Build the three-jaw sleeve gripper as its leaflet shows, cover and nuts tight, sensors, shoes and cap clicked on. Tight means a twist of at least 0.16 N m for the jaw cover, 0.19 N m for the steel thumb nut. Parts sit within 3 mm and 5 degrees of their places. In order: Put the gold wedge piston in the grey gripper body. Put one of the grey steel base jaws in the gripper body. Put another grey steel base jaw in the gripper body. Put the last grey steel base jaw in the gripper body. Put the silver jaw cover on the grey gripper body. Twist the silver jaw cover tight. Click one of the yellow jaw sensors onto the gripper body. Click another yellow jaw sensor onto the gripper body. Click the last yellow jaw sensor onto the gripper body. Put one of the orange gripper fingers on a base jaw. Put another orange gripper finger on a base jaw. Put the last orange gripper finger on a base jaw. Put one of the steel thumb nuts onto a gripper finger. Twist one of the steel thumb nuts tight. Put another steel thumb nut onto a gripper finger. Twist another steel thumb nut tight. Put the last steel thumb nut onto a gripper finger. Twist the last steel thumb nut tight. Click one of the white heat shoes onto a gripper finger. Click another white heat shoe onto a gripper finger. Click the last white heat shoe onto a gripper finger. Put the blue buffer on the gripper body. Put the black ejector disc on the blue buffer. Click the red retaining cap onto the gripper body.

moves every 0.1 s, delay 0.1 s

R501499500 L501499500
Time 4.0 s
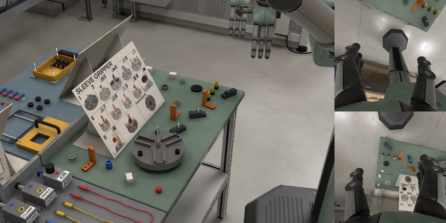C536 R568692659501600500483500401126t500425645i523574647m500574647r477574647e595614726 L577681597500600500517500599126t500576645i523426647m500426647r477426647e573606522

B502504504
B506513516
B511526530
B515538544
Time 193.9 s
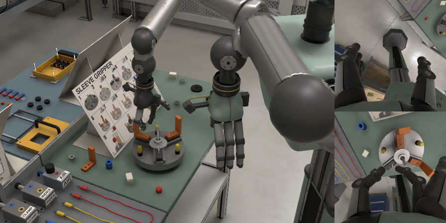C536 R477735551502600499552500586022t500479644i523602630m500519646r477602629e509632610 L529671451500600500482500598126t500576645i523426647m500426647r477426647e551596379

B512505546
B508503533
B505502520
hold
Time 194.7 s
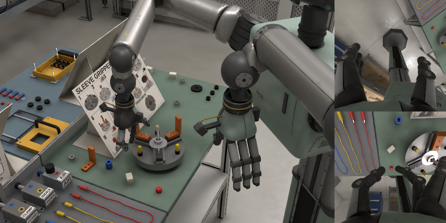C536 R465734528502600498542501591022t500479644i523602630m500519646r477602629e488631591 L532671437500600500467500594126t500576645i523426647m500426647r477426647e565596369

R486495508497535497500t500499500m500501500
R486498510497538497500
R486500510496539498500e507505510
R486501510495540498500
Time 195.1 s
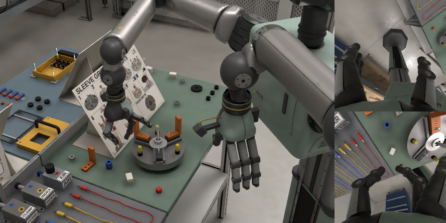C536 R459732531505600493581500559023t500479645i523602630m500520646r477602629e490634595 L532671436500600501467500594126t500576645i523426647m500426647r477426647e565596369

R486502510495539499500
R486502510496539500500
R486503510496539500500
R487502508495539501500
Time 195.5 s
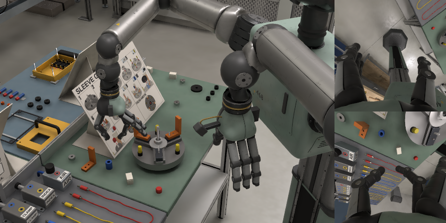C536 R453733535502599485600500510024t500478645i523602630m500520646r477602629e495637601 L532671437500600500467500594126t500576645i523426647m500426647r477426647e565596369

R487502508495539502500e510505511
R487502509496539503500e508503508
R487502508496539503500e505504505
R486502508496539504500
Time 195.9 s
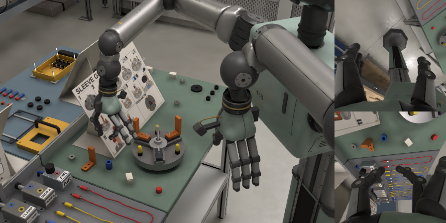C536 R445734540488597481584500446024t500478645i523602630m500520646r477602629e499640606 L532671437500600500467500594126t500576645i523426647m500426647r477426647e565596369

R486502508497539505500
R487502507498539505500
R487502507498539505500
R487503507499539505500e486498486
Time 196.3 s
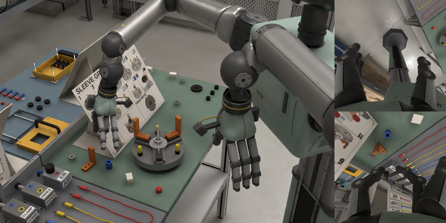C536 R439735543475596487546500411024t500478645i523602630m500520646r477602629e500642607 L532671437500600500467500594126t500576645i523426647m500426647r477426647e564596369

R486503507500539505500e479498479
R485505506501539506500e475499473
R486510506501539506500e474501469
R488519506501532505500
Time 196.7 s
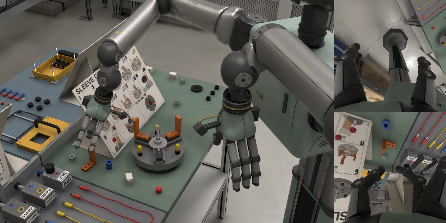C536 R431738547465593507482500402024t500478645i523602630m500520646r477602629e493642599 L532671437500600500467500594126t500576645i523426647m500426647r477426647e565596369

R492527504501523503500
R497530502501513502500
R500525501
R502517500
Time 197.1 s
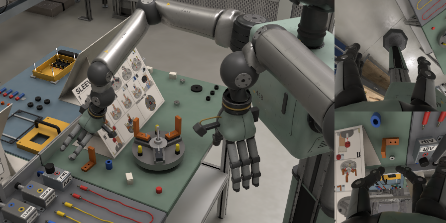C536 R427749549466592521447500415024t500478645i523602630m500520646r477602629e485646589 L532671436500600500467500594126t500576645i523426647m500426647r477426647e565596369

R502509500
R501503500500500500500
hold
hold
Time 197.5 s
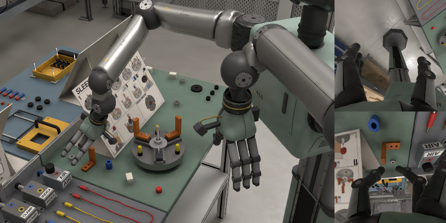C536 R427754550466591521447500415024t500478645i523602630m500520646r477602629e484649587 L532671437500600500467500594126t500576645i523426647m500426647r477426647e565596369

hold
hold
hold
R502498499
hold
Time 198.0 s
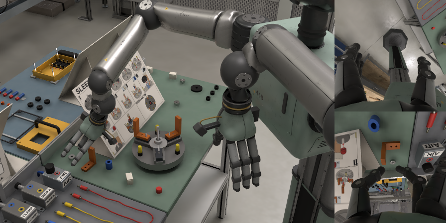C536 R427754549466592521447500415024t500478645i523602630m500520646r477602629e484649587 L532671437500600500467500594126t500576645i523426647m500426647r477426647e565596369

hold
hold
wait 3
R506500507500501500500
R510502513499502500500
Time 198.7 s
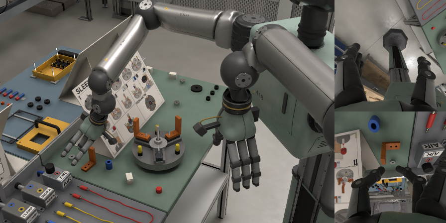C536 R427754549466592521447500415024t500478645i523602630m500520646r477602629e484649587 L532671437500600500467500594126t500576645i523426647m500426647r477426647e565596369

R508507511499502500500
R504512504
R501516499e495505492
R501517499
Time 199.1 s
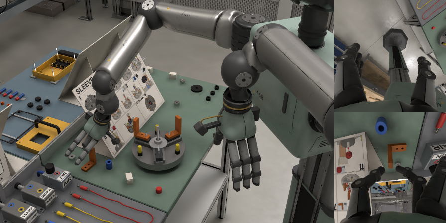C536 R430759553466592521445499416024t500478645i523602630m500520646r477602629e486650590 L532671437500600500467500594126t500576645i523426647m500426647r477426647e565596369

R501512499
R501507500t500501500m500499500
R501503500t500504500m500496500
R502501500500501500500
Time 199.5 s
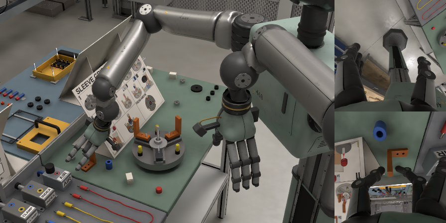C536 R429764553467592521445500416023t500479645i523602630m500520646r477602629e485652588 L532671437500600500467500594126t500576645i523426647m500426647r477426647e564596369

Rt500504500m500496500
R501499499500499500500t500504500m500496500
Rt500504500m500496500
Rt500504500m500496500
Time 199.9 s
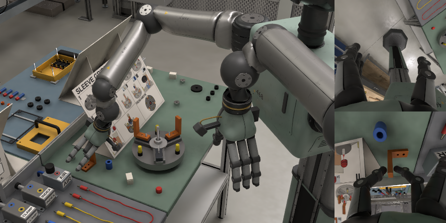C536 R429764553467592521445500416014t500483644i523602630m500515646r477602629e484653588 L532671437500600500467500594126t500576645i523426647m500426647r477426647e564596369

Rt500504500m500496500
Rt500504500m500498500
Rt500504499m500493497
Rt500511495i500496504m500481491r500498502
Rt500518491i500494505m500471484r500496504
Rt500519490i500494505m500471483r500494505
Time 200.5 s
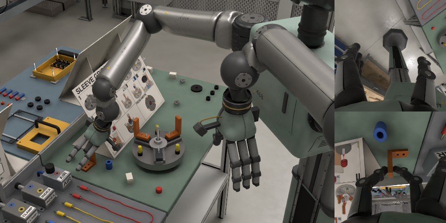C536 R430764553467592521445500416007t500487645i523602630m500512646r477602629e485653588 L532671437500600500467500594126t500576645i523426647m500426647r477426647e564596369

Rt500519490i500494505m500470483r500494505
Ri500494505r500494505
Ri500493505r500493505
R501498500r500493504
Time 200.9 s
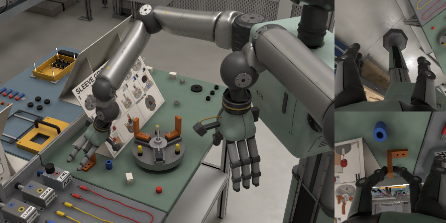C536 R429764553467592521445500416006t500488644i523594636m500511646r477596635e485653588 L532671437500600500467500594126t500576645i523426647m500426647r477426647e564596369

R501495500r500493504
R501488499i500497502r500493504
R501473499i500496502r500493504
R503459499500498500500
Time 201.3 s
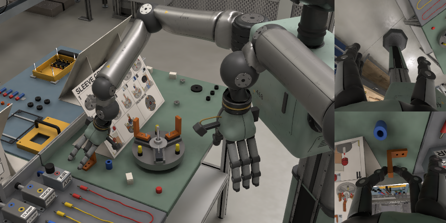C536 R429763553467592521445500416005t500488644i523589640m500511646r477588639e485652589 L532671437500600500467500594126t500576645i523426647m500426647r477426647e564596369

R510459499500487500500r500494503
R518467499500474500500i500496502r500494503e523484532
R522478499500465500500e532492538
R523485497500461500500i500496502
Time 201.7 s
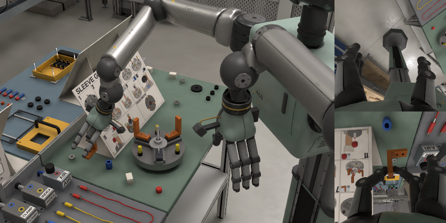C536 R433746552463592514464499407005t500488644i523584642m500511646r477580644e492645599 L532671436500600501467500594126t500576645i523426647m500426647r477426647e565596369

R524490497500460499500
R523491497500459499500i500497501
R522492496500459500500
R522492495499459500500i500497501
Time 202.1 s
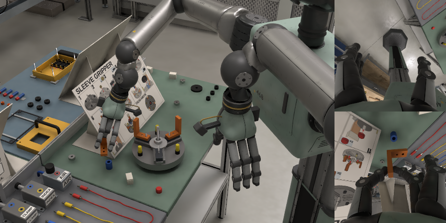C536 R443741551462592490523499403005t500488644i523580644m500511646r477577645e509646615 L532671437500600500467500594126t500576645i523426647m500426647r477426647e565596369

R522492495499459500500
R522492495500459500500
R521492495500459500500
R521492495500459500500
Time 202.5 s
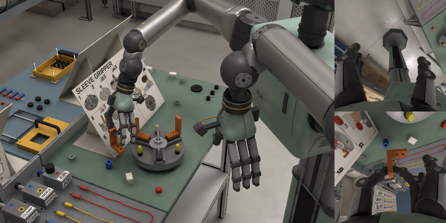C536 R451738549472591471570499428005t500488644i523578645m500511646r477577645e520648621 L532671437500600500467500594126t500576645i523426647m500426647r477426647e565596369

R521492494500459500500
R521492493500459500500
R521492493500458500500
R522492494500459500500e479491488 Le499500500
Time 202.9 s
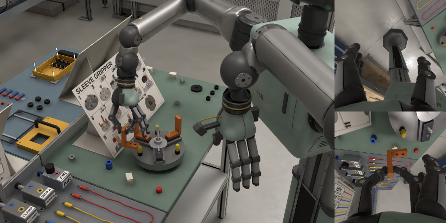C536 R461735546496591459599500490005t500488644i523578645m500511646r477577645e519648620 L532671437500600500467500594126t500576645i523426647m500426647r477426647e565596369

R521492493500459500500
R521493493500459500500
R522496493500459499500
R522498493500459500500
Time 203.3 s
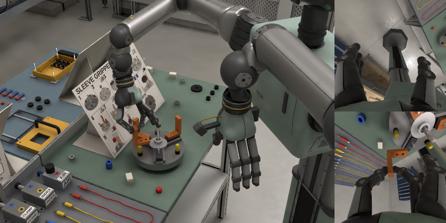C536 R471732544520591464587500550005t500488644i523578645m500511646r477577645e510644615 L532671437500600500467500594126t500576645i523426647m500426647r477426647e565596369

R523499493500459500500e472488476
R523500493500459500500e472488473
R523502493500459500500e473489473
R523506493500461500500
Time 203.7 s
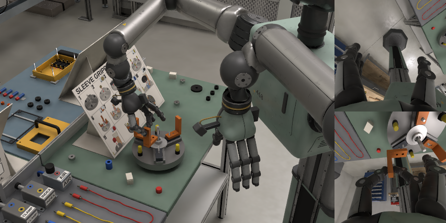C536 R480732541537591482542501591005t500488644i523578645m500511646r477577645e499640606 L532671437500600500467500594126t500576645i523426647m500426647r477426647e564596369

R519509494501468500500
R514511496501477500500
R508510498500487500500
R503508500
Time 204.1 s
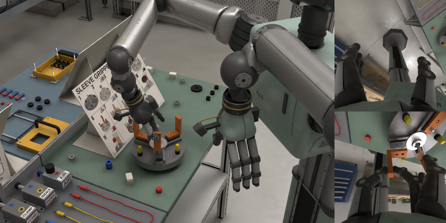C536 R488736540541591502494500600005t500488644i523578645m500511646r477577645e490638595 L532671436500600500467500594126t500576645i523426647m500426647r477426647e565596369

hold
hold
R501499499
hold
